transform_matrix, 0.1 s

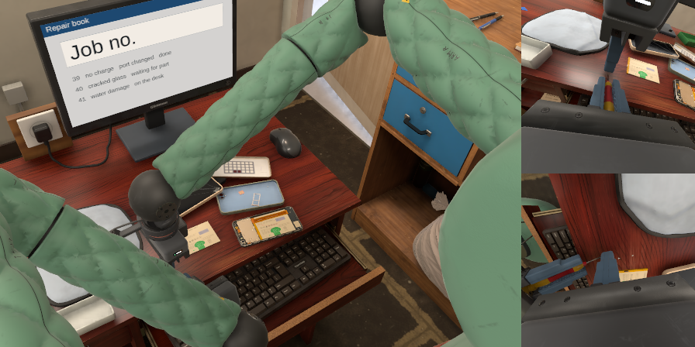R 623 63 23, 0 0 -100, 99 10 0, 0. L 569 57 25, 91 9 -41, 10 -99 0, 13. Base. Camera 95 211 824, 58 -40 -71, -53 -85 4
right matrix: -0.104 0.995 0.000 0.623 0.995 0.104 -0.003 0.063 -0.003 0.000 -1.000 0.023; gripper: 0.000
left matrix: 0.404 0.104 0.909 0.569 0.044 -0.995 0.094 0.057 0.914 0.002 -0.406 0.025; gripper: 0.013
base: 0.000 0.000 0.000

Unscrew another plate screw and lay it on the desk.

left matrix: 0.404 0.104 0.909 0.569 0.044 -0.995 0.094 0.057 0.914 0.002 -0.406 0.023; gripper: 0.000
